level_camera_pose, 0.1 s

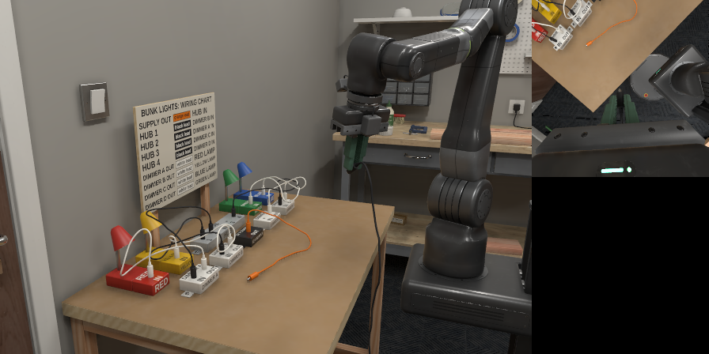R 182 237 952, -8 98 16, 90 1 44, 12. Base. Camera 567, 0 27 96, 100 1 0
R545559488492598516590501544012 B500500500

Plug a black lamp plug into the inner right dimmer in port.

R546550484497600507590500544000
